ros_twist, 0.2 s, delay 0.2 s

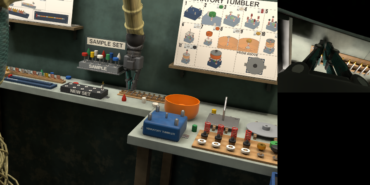R 746 10 29, -1 0 -100, 68 -73 -1, 8. Camera -31 -1448 520, 47 83 -30, 88 -47 8

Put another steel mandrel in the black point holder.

twist: {linear: {x: -0.057, y: -0.047, z: 0.101}, angular: {x: 0.39, y: -0.28, z: 0.10}}
gripper: {position: 0.000}
